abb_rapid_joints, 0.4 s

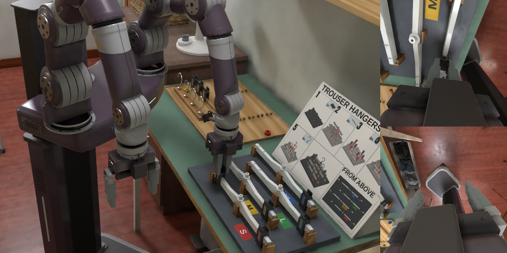R joints 20 4 27 124 0 25 11, 311 -279 211, 0 0 -100, -52 -85 0, 94. L joints -20 29 37 95 0 19 -19, 396 64 95, 0 0 -100, -63 -78 0, 18. Torso joints 768. Base. Camera 780 -980 931, -36 76 -53, 89 46 6
T_ROB_R: MoveAbsJ [19.8,3.8,27.4,124.4,0.2,24.6,11.5], vmax, fine, tool0;
T_ROB_R: g_MoveTo 94.0;
T_ROB_L: MoveAbsJ [-20.4,28.8,37.2,94.7,-0.1,19.3,-18.6], vmax, fine, tool0;
T_ROB_L: g_MoveTo 18.2;
Set_torso [767.9];
Set_base [0.0,0.0,0.0];

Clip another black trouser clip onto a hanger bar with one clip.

T_ROB_L: MoveAbsJ [-20.6,31.4,38.1,93.2,-0.2,17.2,-18.5], vmax, fine, tool0;
T_ROB_L: g_MoveTo 0.1;
Set_base [-0.2,0.1,0.0];
